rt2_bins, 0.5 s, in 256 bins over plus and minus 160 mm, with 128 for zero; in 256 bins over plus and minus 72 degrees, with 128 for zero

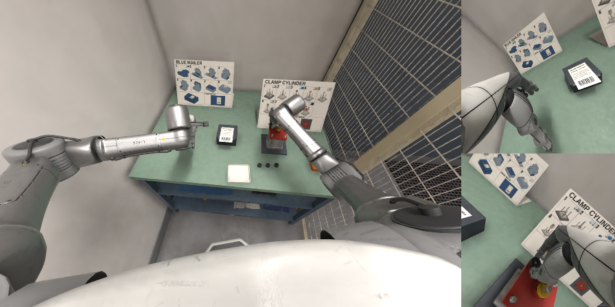R 726 -346 139, -1 1 -100, 100 -8 -1, 9, tips 16 32 134, 17 69 135, 7 47 75, -11 43 66. L 643 81 209, 0 0 -100, -100 0 0, 104, tips 9 10 133, 25 -112 135, 6 -113 135, -11 -113 131. Base. Camera 128 -13 756, 57 -9 -82, -16 -99 0

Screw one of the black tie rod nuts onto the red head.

0 128 128 129 128 128 32 255 127 120 131 127 136 130 128 128 127 128 128 127 128 129 128 128 128 128 0 128 128 128 128 128 128 128 128 128 128 128 128 128 128 128
